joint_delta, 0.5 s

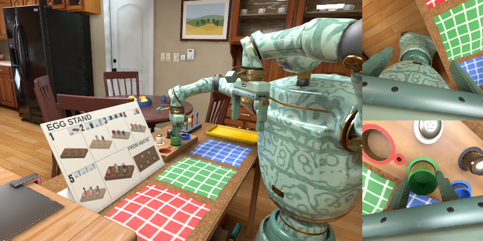R joints 52 97 -43 121 123 -99 61, 390 -456 852, 0 0 -100, -10 -100 0, 49. L joints 148 16 -92 112 164 -103 125, 348 13 1063, 0 0 -100, 0 -100 0, 110. Torso joints 193. Base. Camera 788 571 1252, -37 -89 -28, -93 37 4

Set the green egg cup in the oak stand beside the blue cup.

R488493481496468532487497 B500500500
